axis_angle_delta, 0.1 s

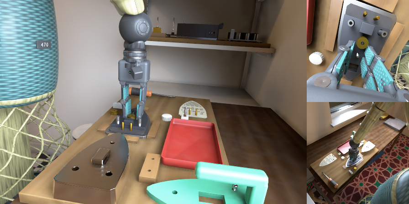R 562 -50 58, 1 -1 -100, -98 -20 0, 27. Camera 798 -593 280, -29 90 -31, 94 32 5

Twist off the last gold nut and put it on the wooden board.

position: 0.6 -1.4 0.0; rotation: 0.82 0.48 -0.32 0.2
